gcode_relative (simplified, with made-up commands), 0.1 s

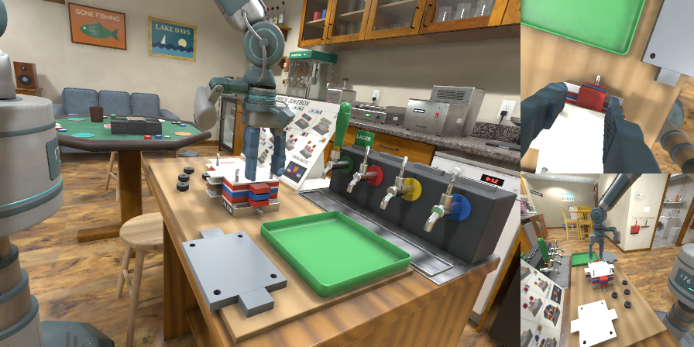R 527 -359 116, 1 0 -100, -100 7 -1, 51. Camera 228 -828 295, 53 79 -30, 84 -53 10

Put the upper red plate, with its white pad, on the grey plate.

G91 G1 X0.0 Y-0.3 Z-4.3
